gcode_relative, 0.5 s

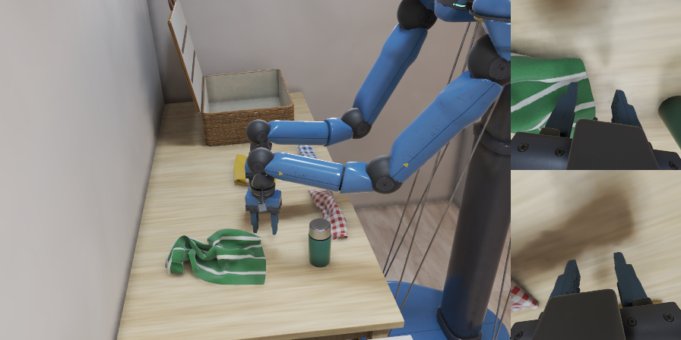R 566 -127 69, 0 0 -100, 98 -18 0, 46. L 577 52 70, 0 0 -100, -95 30 0, 46. Base. Camera 656 1140 926, -5 -85 -52, -99 9 -6

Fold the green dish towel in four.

T1 G91 G1 X39.0 Y41.8 Z4.0 A0.1 B-0.1 C-2.6 S46.2
T2 G91 G1 X20.3 Y69.4 Z1.8 A0.1 B-0.2 C-18.8 S45.6
